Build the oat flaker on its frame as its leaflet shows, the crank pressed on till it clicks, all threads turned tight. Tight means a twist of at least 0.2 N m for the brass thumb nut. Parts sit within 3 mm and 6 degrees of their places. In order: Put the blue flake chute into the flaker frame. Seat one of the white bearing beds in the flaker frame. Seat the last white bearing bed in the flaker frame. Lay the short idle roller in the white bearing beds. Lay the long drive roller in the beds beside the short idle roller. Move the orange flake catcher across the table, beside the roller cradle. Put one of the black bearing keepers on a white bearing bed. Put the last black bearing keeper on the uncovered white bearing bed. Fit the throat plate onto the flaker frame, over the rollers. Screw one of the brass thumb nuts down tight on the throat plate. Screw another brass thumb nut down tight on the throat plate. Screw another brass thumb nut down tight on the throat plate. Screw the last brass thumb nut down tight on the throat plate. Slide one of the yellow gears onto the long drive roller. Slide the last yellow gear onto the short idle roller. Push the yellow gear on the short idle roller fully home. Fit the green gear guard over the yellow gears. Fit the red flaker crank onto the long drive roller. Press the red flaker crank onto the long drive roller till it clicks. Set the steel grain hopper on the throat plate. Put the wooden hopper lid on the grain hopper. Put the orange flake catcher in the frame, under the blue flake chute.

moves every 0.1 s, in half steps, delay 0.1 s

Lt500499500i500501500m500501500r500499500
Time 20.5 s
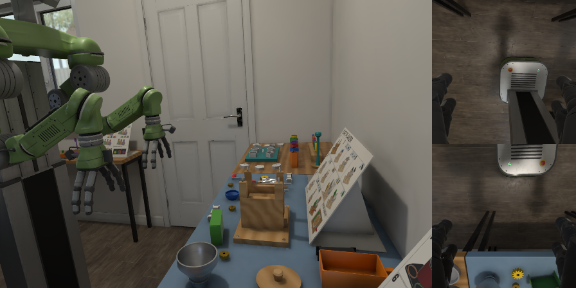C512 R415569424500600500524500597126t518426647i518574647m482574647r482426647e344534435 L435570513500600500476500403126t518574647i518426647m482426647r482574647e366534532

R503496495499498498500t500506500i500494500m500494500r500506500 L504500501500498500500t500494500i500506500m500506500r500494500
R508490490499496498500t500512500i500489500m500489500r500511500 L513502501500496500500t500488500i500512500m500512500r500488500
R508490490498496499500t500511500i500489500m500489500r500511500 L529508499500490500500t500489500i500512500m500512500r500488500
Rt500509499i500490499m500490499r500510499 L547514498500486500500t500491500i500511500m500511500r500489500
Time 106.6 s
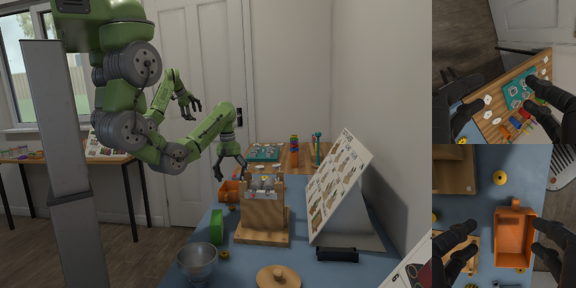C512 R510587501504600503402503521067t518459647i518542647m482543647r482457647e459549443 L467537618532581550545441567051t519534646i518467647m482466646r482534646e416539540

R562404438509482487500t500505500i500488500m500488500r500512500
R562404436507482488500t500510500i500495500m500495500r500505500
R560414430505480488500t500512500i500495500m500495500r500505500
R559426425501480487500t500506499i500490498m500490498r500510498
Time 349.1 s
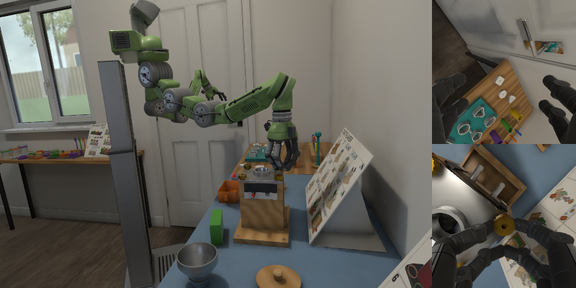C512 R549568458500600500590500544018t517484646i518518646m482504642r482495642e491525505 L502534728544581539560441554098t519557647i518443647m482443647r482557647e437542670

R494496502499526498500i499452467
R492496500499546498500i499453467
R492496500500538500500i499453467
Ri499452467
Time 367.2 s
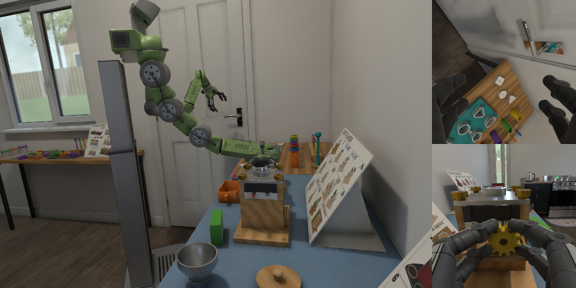C512 R534581483474504404404500526010t519486644i518512644m482521646r482478646e478553547 L502534728544581539560441554098t519557647i518443647m482443647r482557647e437542670

R497500497
R497498495498500501500
R496498491
R494496487498500501500
R492498484498498501500
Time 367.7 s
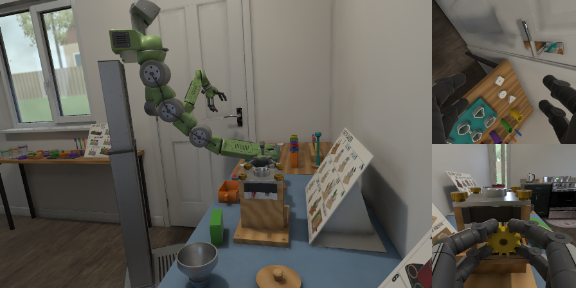C512 R534581481474503404404500526010t519486644i518512644m482521646r482478646e478553547 L502534728544581539560441554098t519557647i518443647m482443647r482557647e437542670

R492498484498498501500
R494498487
R497498490
hold
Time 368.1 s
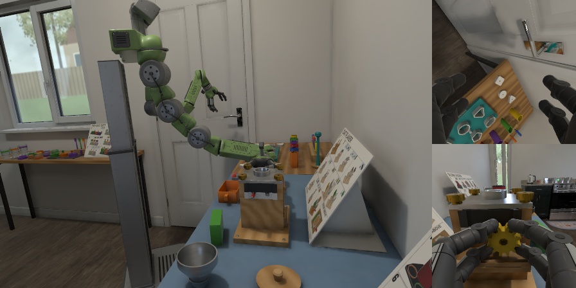C512 R533581479474502403403500526010t519486644i518512644m482521646r482478646e476554546 L502534728544581539560441554098t519557647i518443647m482443647r482557647e437542670

R498498499
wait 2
R497498497
R496498491
R494498485
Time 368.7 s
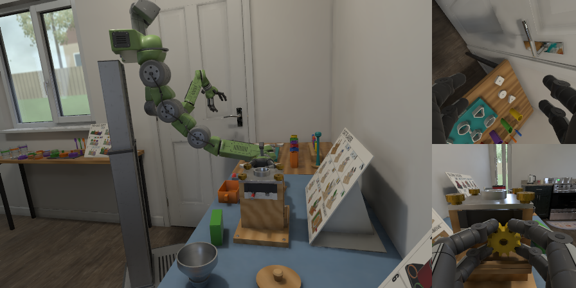C512 R533581478474502403403500526010t519486644i518512644m482521646r482478646e476554546 L502534728544581539560441554098t519557647i518443647m482443647r482557647e437542670

R493498481
R493498483
R495498489
R497498495502500499500
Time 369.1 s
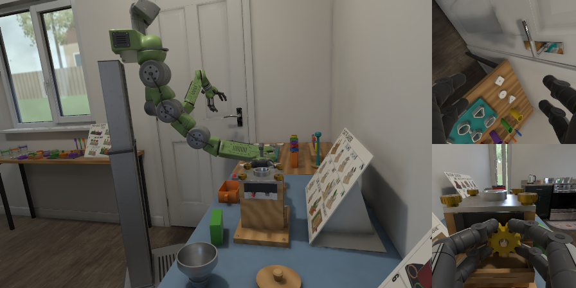C512 R532581475474502403403500526010t519487644i518512644m482521646r482478646e475555545 L502534728544581539560441554098t519557647i518443647m482443647r482557647e437542670

hold
Ri500496499
hold
Rt500502500i500497499m500488496r500513496
Rt500501500i500499500m500496499r500505499
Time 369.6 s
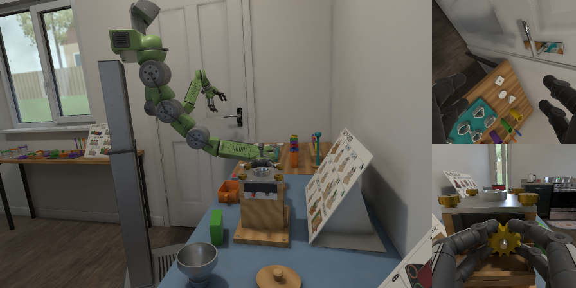C512 R532581474474503403403500526010t519487644i518513644m482521646r482478646e475555544 L502534728544581539560441554098t519557647i518443647m482443647r482557647e437542670

Rt500499500i500501500m500501500r500499500
Rt500498500m500501500r500499500
Rt500498500i500502500m500502500r500498500
Rt500497500i500503500m500502500r500498500
Rt500493501i500508501m500505500r500495500
Rt500490502i500512502m500506500r500495500
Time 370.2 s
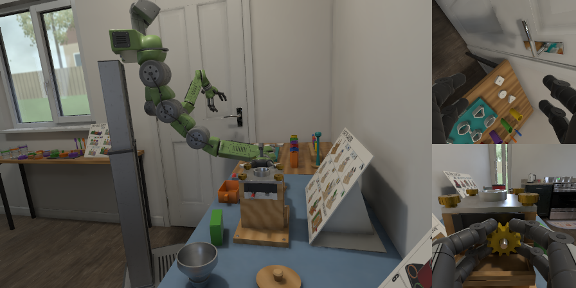C512 R532581474474503403403500526014t519484644i518514644m482524646r482475647e475555544 L502534728544581539560441554098t519557647i518443647m482443647r482557647e437542670

Rt500490502i500514502m500506500r500495500
Rt500494501i500509502m500503500r500498500
Rt499498501i500503501m500499501
Rm500497501r500501500
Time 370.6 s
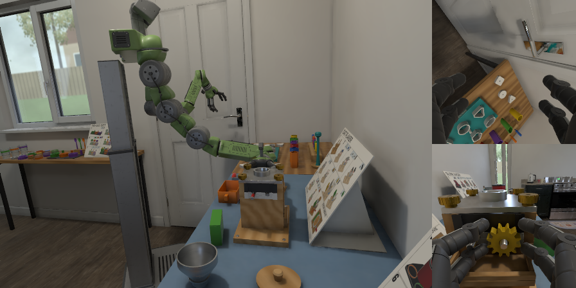C512 R532581474474502403403500526038t519474646i518527646m482530646r482470647e475555544 L502534728544581539560441554098t519557647i518443647m482443647r482557647e437542670

Rm500497500
hold
hold
R500498508t500496500i500503500m500503500r500496500
